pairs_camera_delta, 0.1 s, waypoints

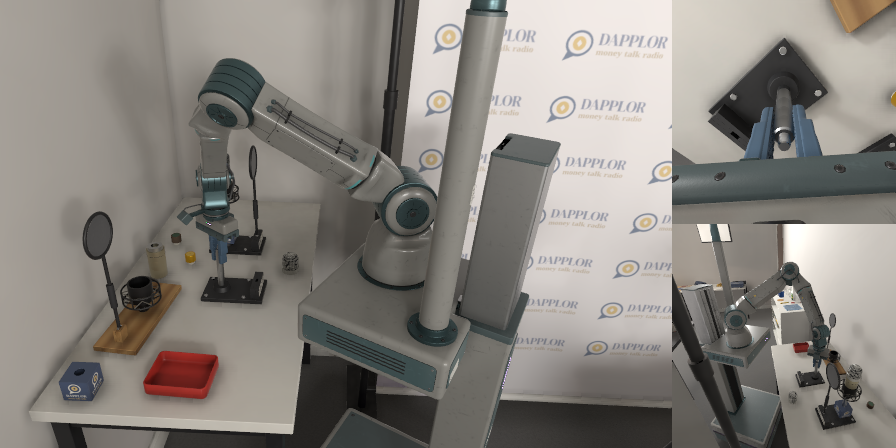R -303 85 1260, -5 88 46, -79 -32 52, 17. Base. Camera 786, 4 -88 -47

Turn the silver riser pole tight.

position x=-1 y=-1 z=+0 rotation rx=-1.8 ry=+33.9 rz=+18.0 grip=-8 | base forward=+0 left=+0 turn_left=+0.0
